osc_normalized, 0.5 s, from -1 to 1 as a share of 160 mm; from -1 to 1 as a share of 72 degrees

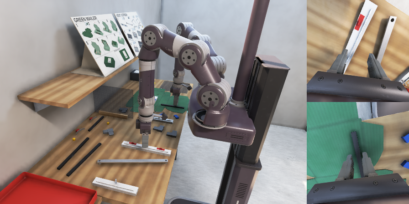R 263 -419 39, 1 0 -100, 1 100 0, 26. L 333 117 69, -1 1 -100, -24 97 1, 54. Base. Camera 117 904 681, 21 -87 -44, -97 -25 4

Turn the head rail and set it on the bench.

[0.000, -0.002, -0.001, 0.000, 0.000, 0.000, 0.45, -0.030, -0.109, -0.106, 0.003, -0.001, -0.170, -0.14, 0.000, 0.000, 0.000]
